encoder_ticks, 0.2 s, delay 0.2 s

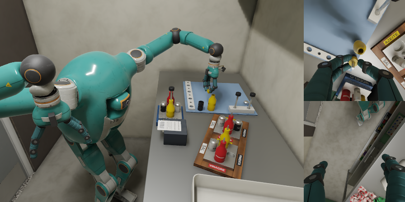R joints 116 126 -59 129 127 -108 -22, 271 -387 286, 0 0 -100, 50 87 0, 126, tips 0 -75 146, 12 74 147, -12 74 147. L joints 96 104 -71 104 -76 86 -15, 445 446 141, 0 1 -100, 78 -63 0, 12, tips 0 15 144, 12 -14 146, -12 -15 146. Torso joints 407. Base. Camera 726 -614 707, -46 72 -53, 84 54 0
3372,3478,1382,3521,3490,822,1802,126,0,-75,146,12,74,147,-12,74,147,3143,3234,1235,3236,1183,3027,1876,12,0,15,144,12,-14,146,-12,-15,146,407,0,0,2048

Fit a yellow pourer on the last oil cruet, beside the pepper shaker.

3372,3478,1380,3522,3489,823,1801,126,0,-75,146,12,74,147,-12,74,147,3216,3194,1173,3177,1180,3036,1860,0,0,4,140,12,-6,144,-12,-6,144,408,0,0,2048
